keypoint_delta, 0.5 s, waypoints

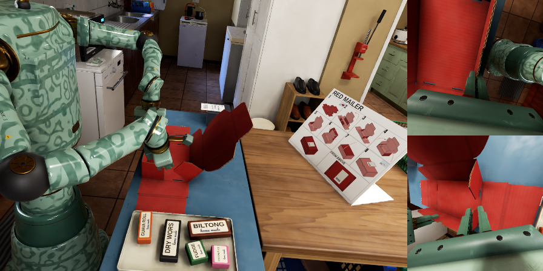R -55 529 724, 18 86 48, 33 41 -85, 14. L -142 570 924, 2 99 -17, -100 2 -2, 3. Base. Camera 628, 6 50 87, 99 -12 0

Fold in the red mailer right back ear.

R457476569432532454516512460 L501507500503501501494501501 B500500500
